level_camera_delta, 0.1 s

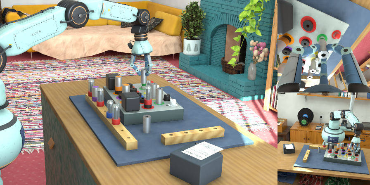R 32 508 1874, 11 99 -2, 99 -10 12, 21, tips 0 -20 145, 14 8 146, -17 10 146. Base. Camera 646, 0 31 95, 100 -1 0

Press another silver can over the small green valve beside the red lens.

R500506500500500500498t499528483i466483474m536477469
